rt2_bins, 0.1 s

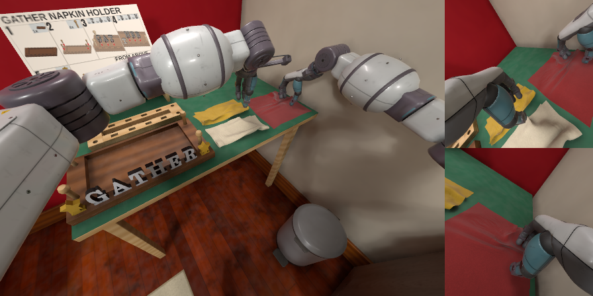R 887 -503 21, 0 1 -100, 98 17 0, 50, tips 22 22 153, 30 93 155, 6 93 154. L 809 -239 102, 0 0 -100, -100 10 0, 36, tips 21 -30 153, 30 -86 155, 5 -86 154. Base. Camera 257 -18 457, 65 -15 -75, -23 -97 0

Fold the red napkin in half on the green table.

0 128 128 128 128 128 128 152 128 130 128 128 126 128 128 126 127 128 128 128 128 128 128 178 128 128 128 128 128 128 128 128 128 128 128 128
